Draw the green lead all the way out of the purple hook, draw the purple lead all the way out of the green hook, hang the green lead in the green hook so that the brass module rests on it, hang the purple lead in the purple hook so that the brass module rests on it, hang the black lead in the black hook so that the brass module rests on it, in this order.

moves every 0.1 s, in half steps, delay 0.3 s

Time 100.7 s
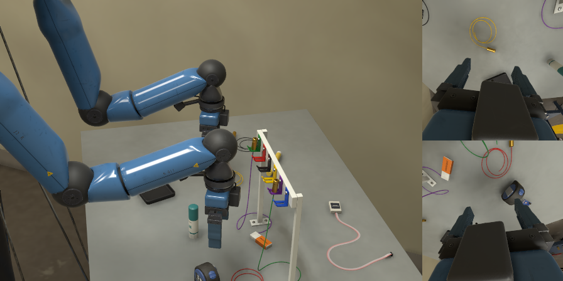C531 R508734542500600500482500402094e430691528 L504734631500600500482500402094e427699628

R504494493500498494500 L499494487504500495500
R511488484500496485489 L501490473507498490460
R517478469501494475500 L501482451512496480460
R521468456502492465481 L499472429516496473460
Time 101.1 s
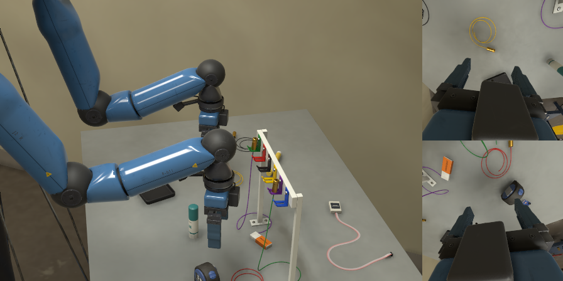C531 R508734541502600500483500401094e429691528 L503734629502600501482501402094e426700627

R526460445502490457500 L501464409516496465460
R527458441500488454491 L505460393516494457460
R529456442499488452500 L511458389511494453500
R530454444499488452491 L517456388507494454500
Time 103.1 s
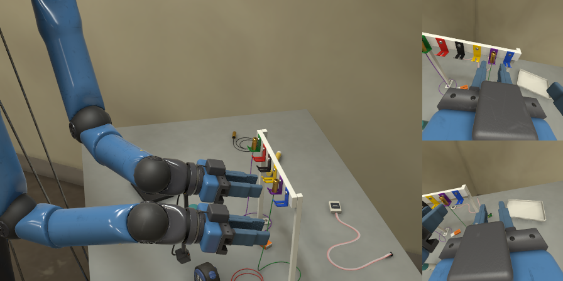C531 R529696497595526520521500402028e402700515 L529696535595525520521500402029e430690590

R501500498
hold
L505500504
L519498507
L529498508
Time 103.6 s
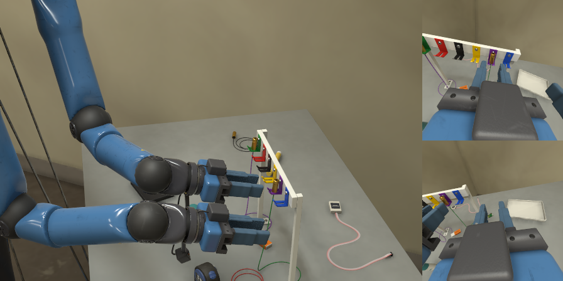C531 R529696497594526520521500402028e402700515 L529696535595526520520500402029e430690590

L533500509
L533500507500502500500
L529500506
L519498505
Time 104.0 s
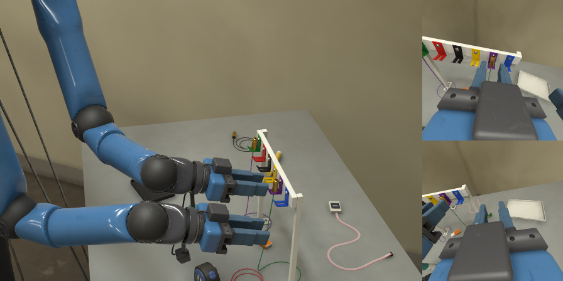C531 R529696497594526520521500402028e402700515 L534696536595526520521500402029e433689590

L508498502
hold
hold
L500500500500500500472
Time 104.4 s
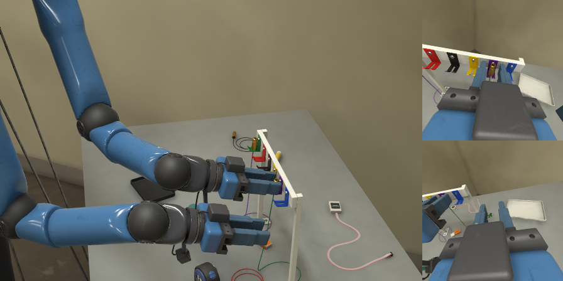C531 R529696497594526520521500402028e402700515 L539696537595526519520500402029e435689589

hold
hold
hold
hold
hold
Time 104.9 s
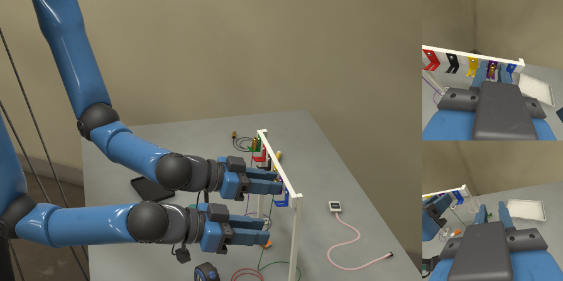C531 R529696497594526520521500402028e402700515 L539696537595526519520500402029e435689589

hold
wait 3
L498492501
L498486501
L490486497500498500500
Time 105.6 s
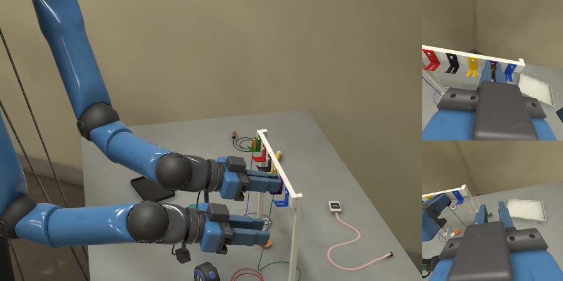C531 R529696497594526520521500402028e402700515 L539696537595526519520500402011e435689589

L481490495
L473494494
R499498504 L466498495
R498498516 L455498496
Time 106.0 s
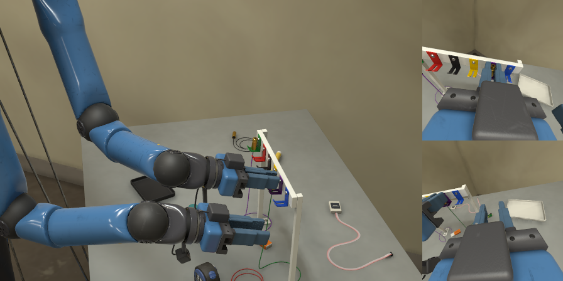C531 R529696497594526520521500402028e402700515 L537693537595526520520500402011e434689589

R496500530 L448498502
R493500554 L455500535
R491500576 L468498570
R488498594 L478498593
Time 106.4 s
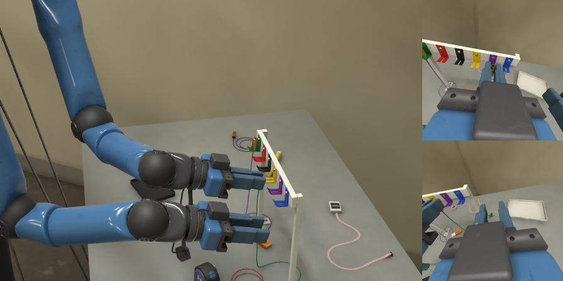C531 R529696500595526520521500402028e401701516 L528693536595526520520500402011e429691591

R488498603 L482500601
R489498605 L482500601
R487500604 L481500598
R488500603 L481498596
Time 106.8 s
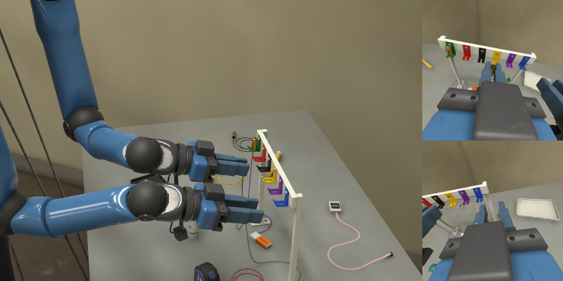C531 R527696519595526520520500402028e395701520 L522693554595526519520500402011e421698606

R488498603 L481500598
R488498603501500498500 L481500598
R488500603 L480500600
R490500603500500500500 L482498601
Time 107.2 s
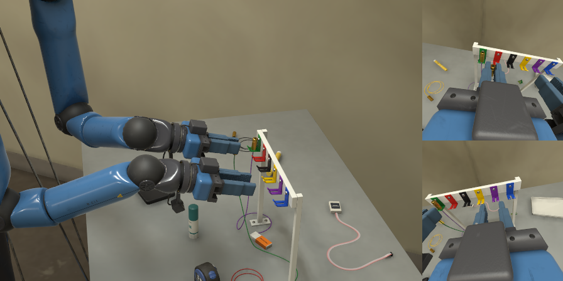C531 R524696542595526520520500402028e392702522 L518693576595526519520500402011e411702622

R490498603 L481498596
R488500592 L482500586
R490500578 L485500575
R492500556 L489498553
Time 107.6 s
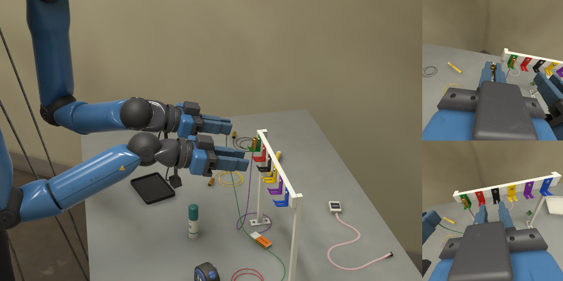C531 R522696565595526519520500402028e395701524 L514693598595526519520500402011e398701634

R497498534 L493498531
R498500514 L496500513
L499500504
R500500500
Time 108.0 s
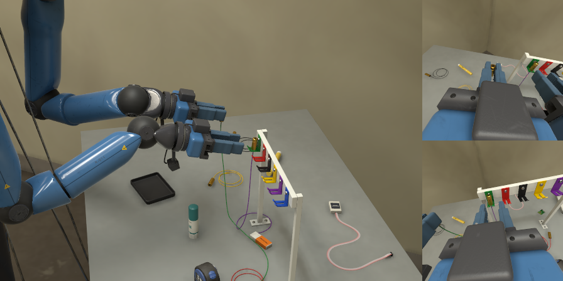C531 R520696578595525519520500402028e398701527 L511693610595526520520500402011e389700637

hold
L500500500
hold
hold
R508500500
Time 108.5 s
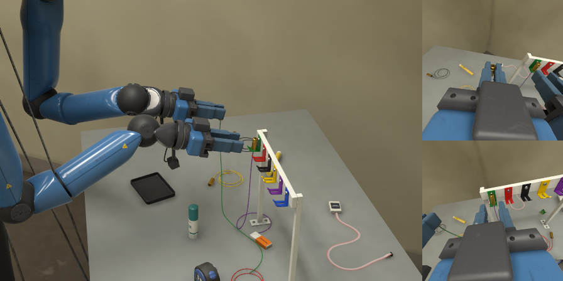C531 R520696579595526519520500402028e398701528 L511693611595526520521500402011e388699637

R520500504
R529500506
R533502507
R531500507
R527500506
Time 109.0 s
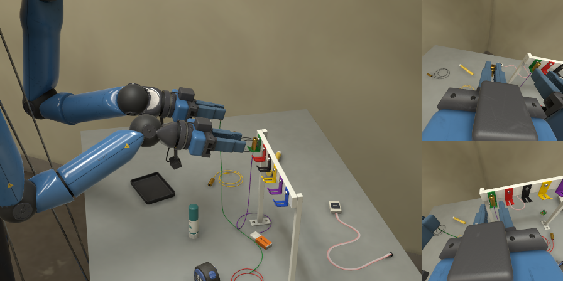C531 R523696579595525519520500402028e401700529 L511693611595526520521500402011e388699637

R518498503
hold
hold
R498498499500500500472
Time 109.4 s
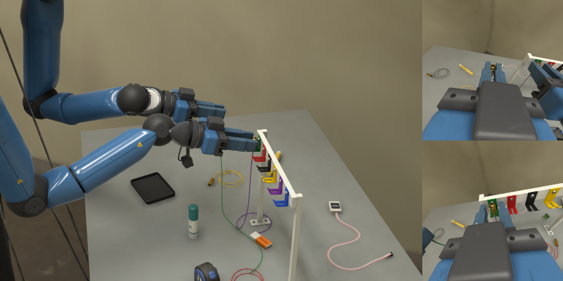C531 R530696580595526519520500402028e406699532 L511693611595526520521500402011e388699637

hold
hold
hold
hold
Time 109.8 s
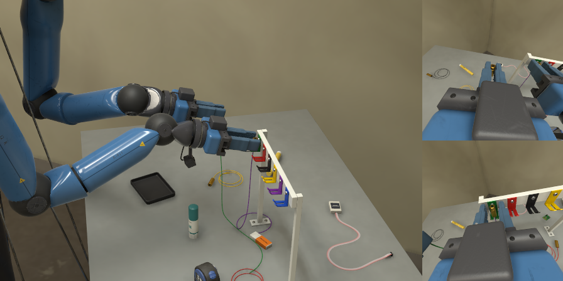C531 R530696580595526519520500402028e406699532 L511693611595526520520500402011e388699637

R500500500
hold
hold
R500492500
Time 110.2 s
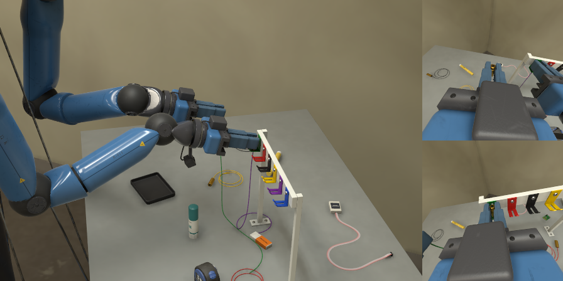C531 R530696580595526519520500402010e406699532 L511693611595526520521500402011e388699637

R498486501
R490486499
R482490497502498501500
R473494494
R467498491500500500500 L501498498
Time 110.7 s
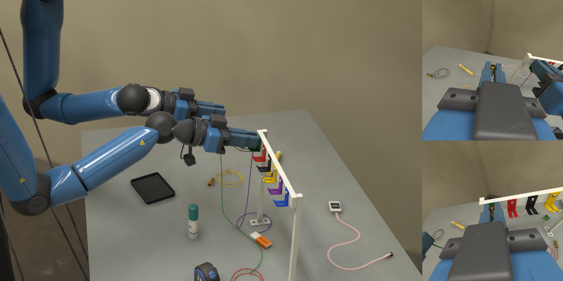C531 R530694580595526519520500402010e406699531 L511693611595526520521500402011e388699637

R458500486 L504500487
R455500477 L508500473
R476500452 L516500452
R507500425 L521500431
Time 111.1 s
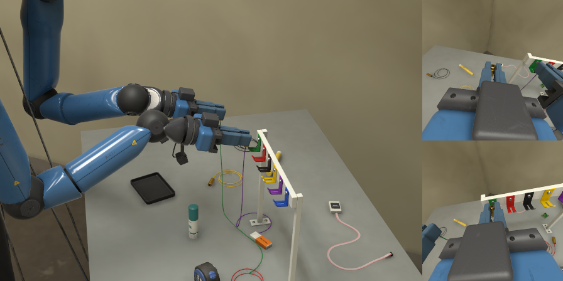C531 R524693579594526520521501402010e400701528 L511693611595526520521500402011e389700637

R525500411 L528500416
R531500405 L532500409
R532500403 L528500416
R531500405 L522500429
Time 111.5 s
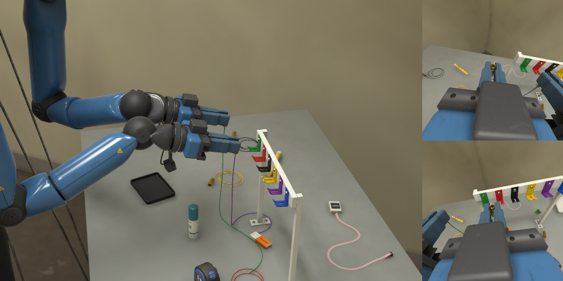C531 R520693567594526520521501402010e395701524 L515693599595526520521500402011e400701632

R526498416 L514500450
R522498429 L509498469
R515498448 L504500487
R509500467
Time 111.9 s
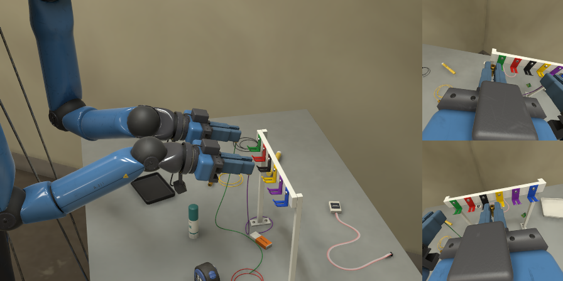C531 R527694546594526520521501402010e396701522 L521693581595526520521500402011e411702622

R504500485
L500498500
hold
R499498502
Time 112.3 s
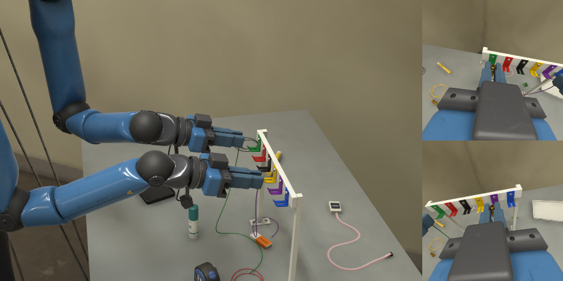C531 R530693536594526520521501402010e398701521 L522694579595526520521500402011e412701621

hold
hold
L501500502
L512500503
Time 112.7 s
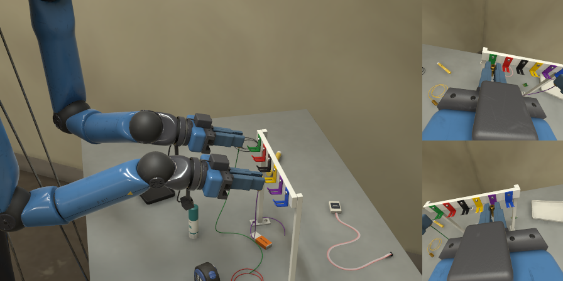C531 R530693536595526520521501402010e398701521 L522693579595526520521500402011e412701621

L521500506500502500500
L523498507
L522500504
L522500504
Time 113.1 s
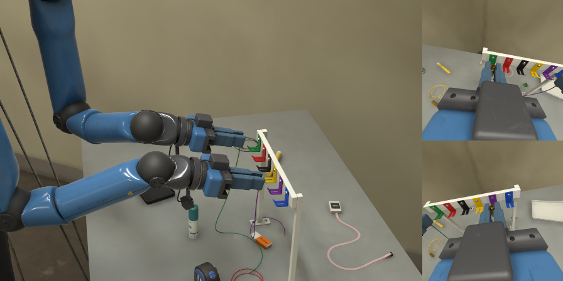C531 R530693536595526520521501402010e398701521 L523693579595526520520500402011e413701621

L520500504
L515504504
L510508503
L502510501
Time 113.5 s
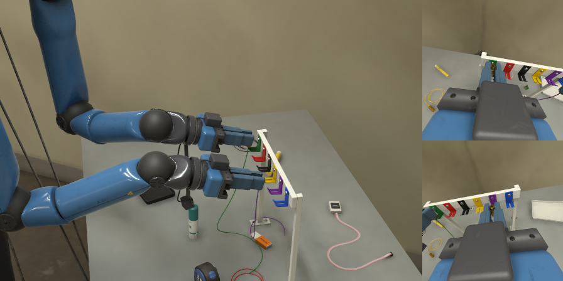C531 R530693536594526520521501402010e398701521 L529694580595526519520500402011e415701619

L500510500
hold
hold
hold
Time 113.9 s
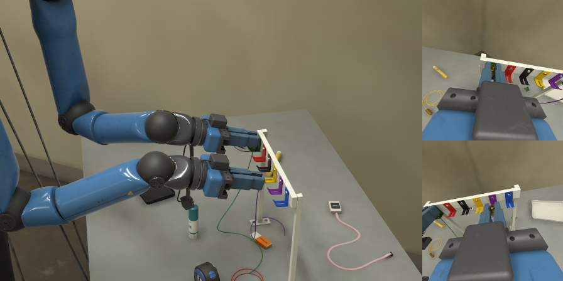C531 R530693536594526520521501402010e398701521 L530695581595526519520500402011e416701619

L498500499500500500516
hold
L500500500
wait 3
L492498500
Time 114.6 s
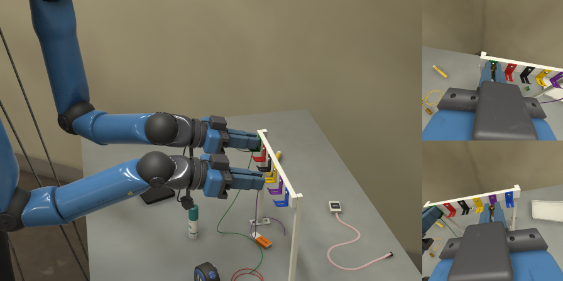C531 R530693536595526520521501402010e398701521 L530696580595526519520500402020e415701619

L478498496
L463496492
L449494490
L447494489
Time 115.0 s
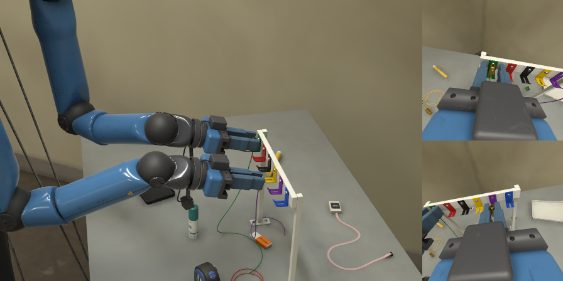C531 R530693536594526520521501402010e398701521 L529696580595526519520500402027e414701620

L460494493
L476498495
hold
hold
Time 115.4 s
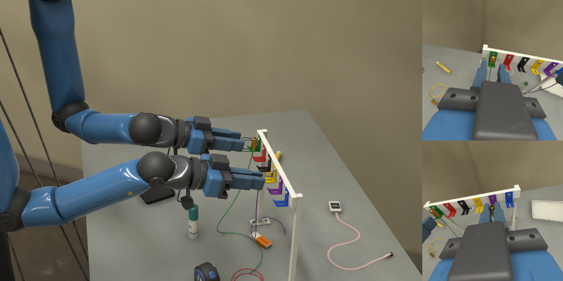C531 R530693536595526520521501402010e398701521 L519695578595526519519500402027e410702623

hold
hold
R510500501
R522500504498500499500
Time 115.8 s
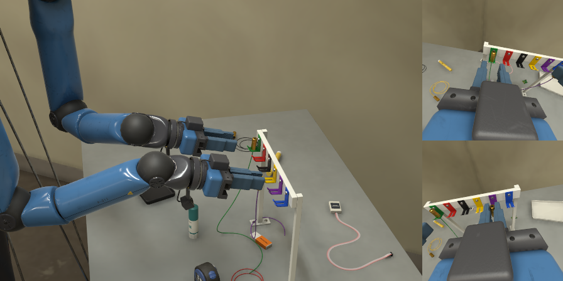C531 R530693536594526520521501402010e398701521 L517695578595526519520500402027e409702624

R526500505
R526500505
R524500505
R519500505
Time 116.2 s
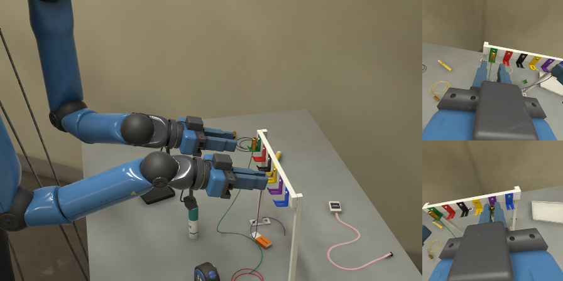C531 R533693536595526520521500402010e402701522 L517695578595526519520500402027e409702624

R513504504
R508508502500502500500
R504508501
R500510500
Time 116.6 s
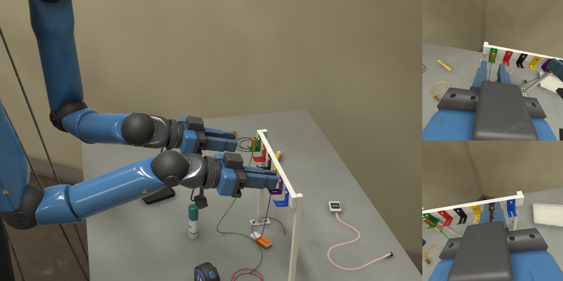C531 R538694537595526520521500402010e406700522 L517695578595526519520500402027e409702624

hold
R500502500
hold
hold
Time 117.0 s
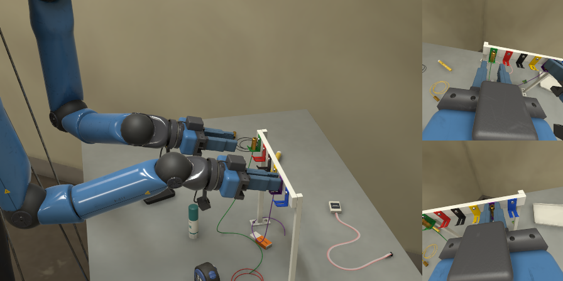C531 R539696537595526519520500402010e406700522 L517695578595526519520500402027e409702624

R500500500500500500516
hold
hold
hold
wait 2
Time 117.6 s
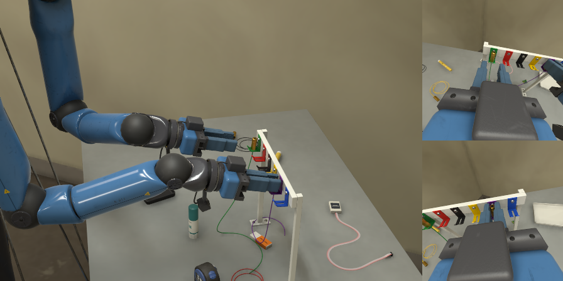C531 R539696537595526519520500402019e406700522 L517695578595526519520500402027e409702624

R498498499
R488498497
R476496495
R461496491
R450496486
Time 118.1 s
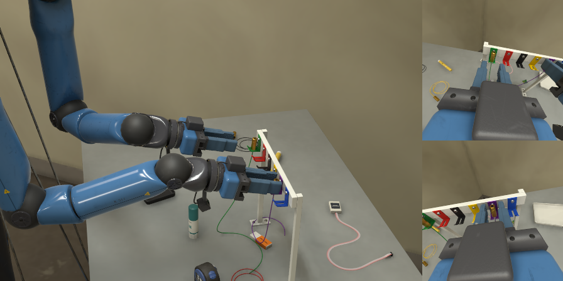C531 R538696537595526519520500402026e405700522 L517695578595526519520500402027e409702624

R449496473
R458494459
R473498447
R490500445
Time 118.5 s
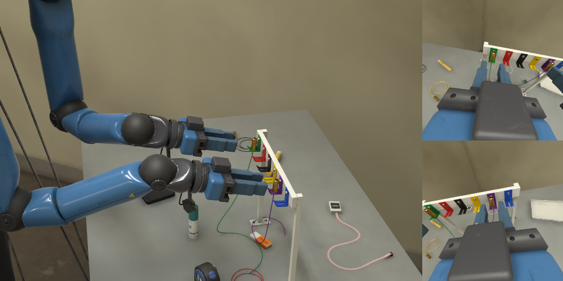C531 R528695534595526519520500402026e396701521 L517695578595526519520500402027e409702624

R498500456
R499500473
R499500487
hold
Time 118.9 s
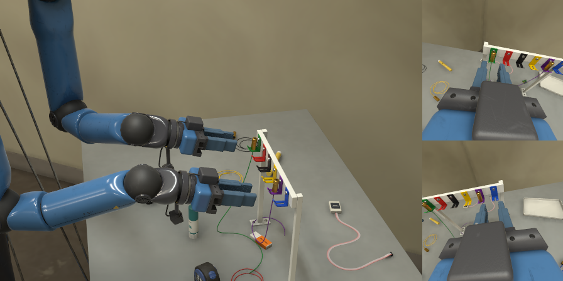C531 R525695523595526519520500402026e393702520 L517695578595526519520500402027e409702624

R498498499
hold
L499500502
L492504512498498501500
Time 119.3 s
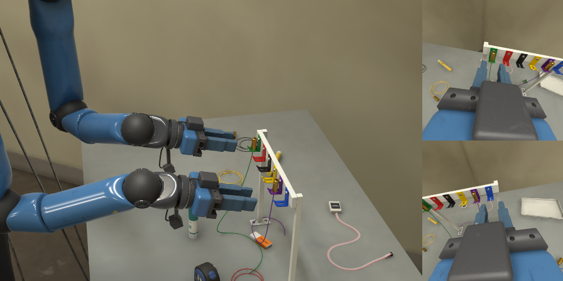C531 R525695521595526519520500402026e393702520 L517695578595526519520500402027e409702624

L484508527495496505503
L474516549491496510500
L466522569490492514500
L463528594487486517500
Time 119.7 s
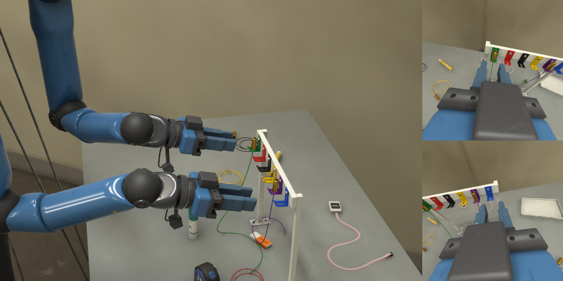C531 R525695521595526519520500402026e393702520 L515696581594528520521498402027e408702625

L467532609484480518500
L475534618482474520500
L483532620480470519500
L490534622479466517500
